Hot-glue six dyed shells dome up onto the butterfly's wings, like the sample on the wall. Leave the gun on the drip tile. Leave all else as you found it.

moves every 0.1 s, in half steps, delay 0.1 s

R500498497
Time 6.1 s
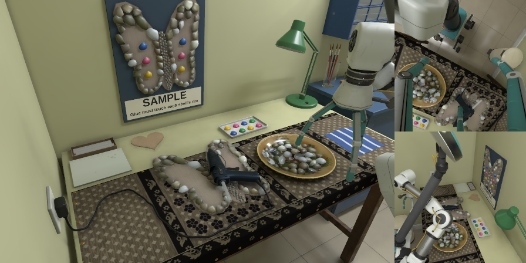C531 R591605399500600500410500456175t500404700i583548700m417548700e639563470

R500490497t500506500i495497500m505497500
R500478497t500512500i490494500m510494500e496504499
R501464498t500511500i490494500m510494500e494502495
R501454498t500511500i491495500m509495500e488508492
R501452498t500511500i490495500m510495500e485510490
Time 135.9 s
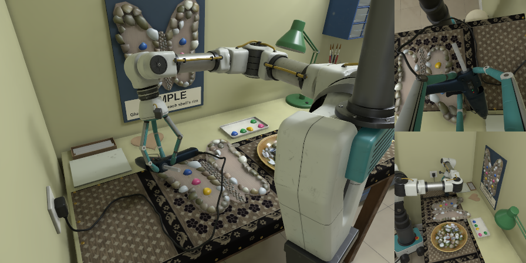C531 R473628418519596479403522512060t500483699i538521699m456524699e547562466

R378524543526494522500e441496465
R378524543523496522500e440498462
R378524543523496522500
R378524543524494524500
R380526542524494521500
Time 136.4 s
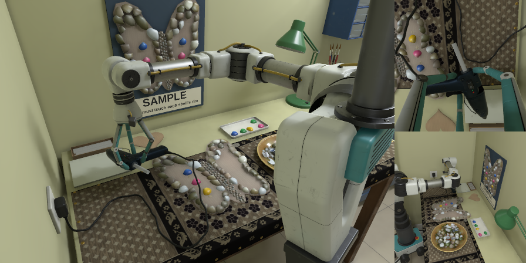C531 R445634430505600496401505510060t500483699i538521699m456524699e531562456

R381528537521496518500
R387530527517498514500
R399532516
R417528508
R438522502503500505500
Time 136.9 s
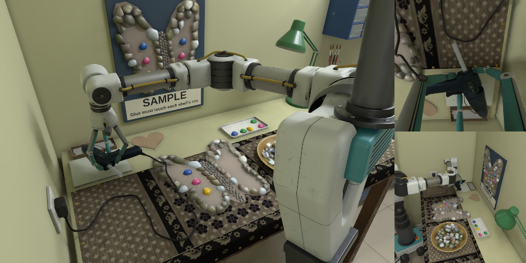C531 R425640436497600506400497508061t500483699i538521699m456524699e520565446

R459514499
hold
R491500498
hold
hold
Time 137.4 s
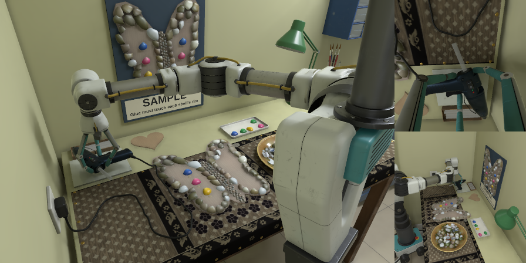C531 R417643437495600506400495508061t500483699i538521699m456524699e513566438

Ri497500499m510491499
R503500497
R504514495502498501500e498504499
R505532494500496500500e498514496
R507540492500494500500e498520496
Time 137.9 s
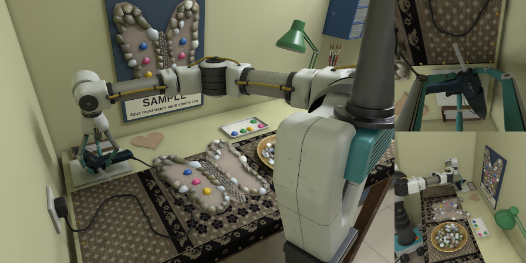C531 R418644437495600507400494508061t500483699i537521699m455523699e514567438

R508540491e497524497
R505528494e497516497
hold
R501502496t499506498i497498500m512493499
hold
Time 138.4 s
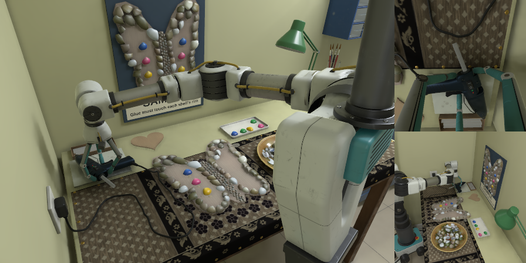C531 R418651436495600506400495505061t500483699i537521699m455523699e514570439

hold
hold
R501498498
R501502498
R501506498
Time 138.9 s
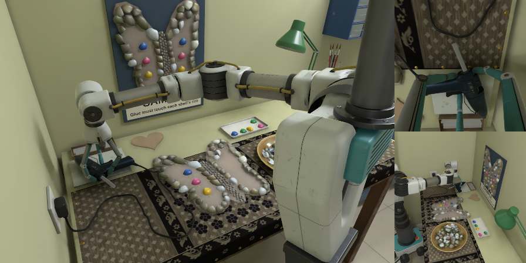C531 R419651436495600506400495505061t500483698i538521699m456524699e514570439

R500508497
R500510497
R500496497
hold
hold
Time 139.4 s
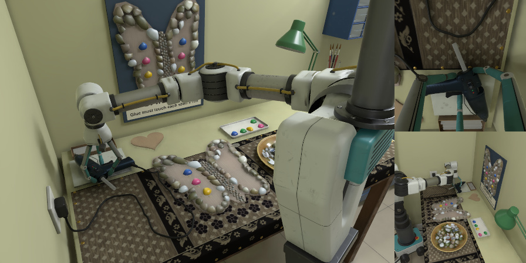C531 R418652436495600507400494505061t500483698i538521699m456524699e514571438

hold
hold
Ri497500500m511491499
R501498496t499505499m509492499
Rt500502500i499500500m504497500
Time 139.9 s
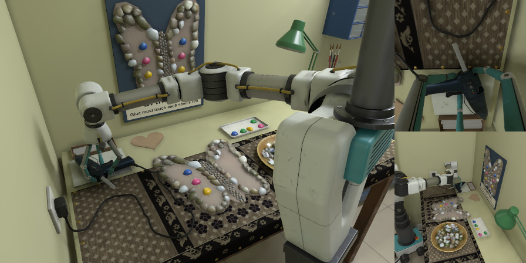C531 R418652436495600506400495505061t500483698i538521699m456524699e514570438

Rt500499500i500499500m500501500
Rt500499500i501500500m499500500
Rt500499500i502501500m500499500
Rt500498500i502502500m500499500
Rt500495500i504503500m498500500
